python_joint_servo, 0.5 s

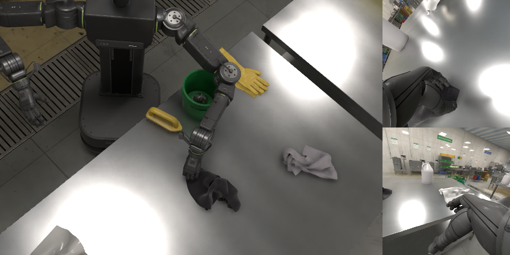R joints 106 86 -93 123 93 -45 49, 481 -251 225, 11 57 -81, 99 0 14, 81, tips 13 -10 103, 18 89 104, 3 90 105, -11 90 102, -24 88 86. L joints 73 51 -76 80 74 -67 8, 597 304 22, -22 14 -97, -91 32 25, 33, tips 13 -16 104, 18 -62 105, 4 -62 105, -10 -62 103, -24 -64 92. Torso joints 623. Camera 1313 61 1811, -45 13 -89, 1 99 13
right.servo_j([1.843, 1.499, -1.622, 2.146, 1.622, -0.777, 0.857])
right.gripper.move(0.081)
right.move_thumb(0.013, -0.010, 0.103)
right.move_index(0.018, 0.089, 0.104)
right.move_middle(0.003, 0.090, 0.105)
right.move_ring(-0.011, 0.090, 0.102)
right.move_little(-0.024, 0.088, 0.086)
left.servo_j([1.281, 0.895, -1.326, 1.395, 1.283, -1.175, 0.138])
left.gripper.move(0.033)
left.move_thumb(0.013, -0.016, 0.104)
left.move_index(0.018, -0.062, 0.105)
left.move_middle(0.004, -0.062, 0.105)
left.move_ring(-0.010, -0.062, 0.103)
left.move_little(-0.024, -0.064, 0.092)
torso.move(0.623)

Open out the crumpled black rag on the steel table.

left.servo_j([1.207, 0.989, -1.289, 1.511, 1.249, -0.993, 0.174])
left.gripper.move(0.029)
left.move_thumb(0.012, -0.018, 0.105)
left.move_index(0.018, -0.060, 0.106)
left.move_middle(0.004, -0.060, 0.106)
left.move_ring(-0.010, -0.060, 0.103)
left.move_little(-0.024, -0.062, 0.092)
